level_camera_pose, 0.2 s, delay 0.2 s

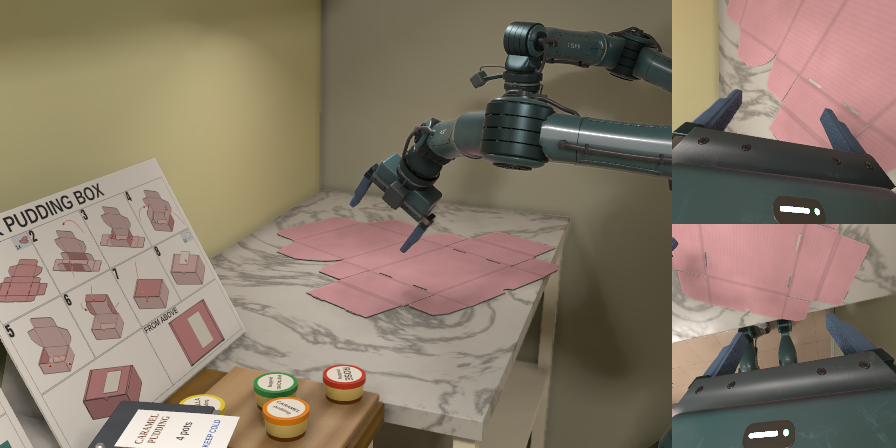R 335 330 1543, 0 100 0, 36 0 93, 110. L 86 433 1452, -39 79 47, 73 57 -37, 110. Base. Camera 549, 0 29 96, 100 -1 0
R584582636500600500536500593110 L522608613461579547573557463110 B500500500

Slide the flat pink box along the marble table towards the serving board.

L526614605468593521586537465110
